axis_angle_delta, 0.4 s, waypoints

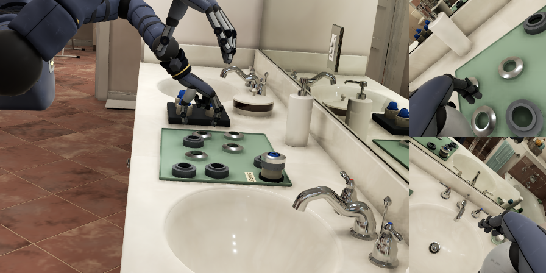R 391 -420 336, 0 0 -100, 98 -20 0, 96, tips 15 -12 123, 21 106 124, 4 106 125, -13 107 122, -28 104 102. L 522 120 59, 0 0 -100, -100 5 0, 65, tips 15 -7 124, 24 -87 126, 7 -86 126, -10 -40 65, -22 -39 59. Base. Camera 202 -1426 497, 20 93 -29, 98 -19 8

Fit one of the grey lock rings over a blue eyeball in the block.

right position: 0.0 0.0 -0.1; rotation: -0.26 0.09 0.96 0.3
left position: -2.2 -5.1 -1.4; rotation: 0.02 0.12 -0.99 1.9; gripper: 6.5; thumb: 0.0 0.1 0.0; index: 0.0 0.0 0.0; middle: 0.0 0.0 0.0; ring: 0.0 0.0 0.0; little: 0.0 0.0 0.0
base: 0.0 0.0 0.0
